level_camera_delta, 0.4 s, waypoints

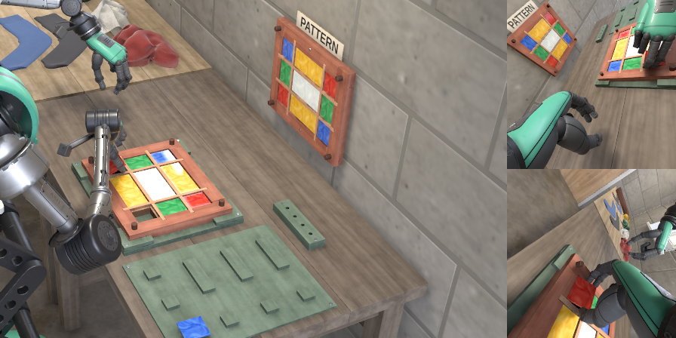R -250 1110 1620, 35 92 20, -48 -1 88, 46, tips 15 16 125, 24 77 126, 6 77 125, -10 41 60, -22 40 54. L -295 1044 1856, 0 100 0, -96 0 29, 26, tips 15 -26 125, 24 -67 126, 7 -67 125, -10 -40 66, -22 -39 59. Base. Camera 1159, 4 57 82, 100 -7 0

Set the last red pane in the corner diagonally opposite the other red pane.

R499502499500500500485t500505499i499497500m500498500r500500501l501500501 L500500500500500500501t499500500i500500500m500500500r500499500l500500500
